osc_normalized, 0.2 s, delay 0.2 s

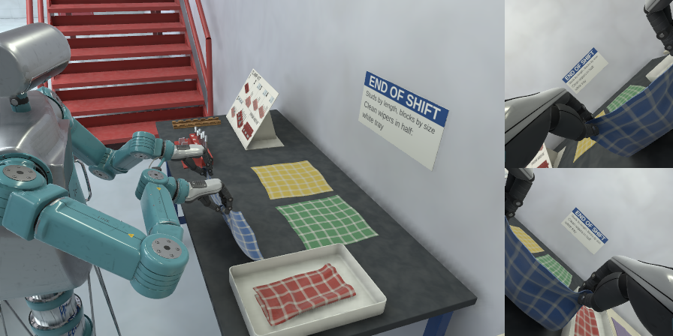R 504 -97 197, 51 0 -86, 86 0 51, 0, tips 16 38 125, 23 50 126, 4 47 126. L 506 109 197, 51 0 -86, -86 1 -51, 0, tips 15 -41 125, 20 -53 126, 3 -47 125. Base. Camera 267 -973 834, 30 82 -49, 94 -33 2

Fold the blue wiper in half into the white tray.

[-0.009, 0.025, 0.173, 0.010, 0.083, -0.069, 1.00, 0.000, 0.000, 0.000, 0.000, 0.000, 0.000, 0.000, 0.000, 0.000, 0.052, 0.019, 0.175, 0.007, 0.080, -0.082, 1.00, 0.000, 0.000, 0.000, 0.000, 0.000, 0.000, 0.000, 0.000, 0.000, 0.000, 0.000, 0.000]
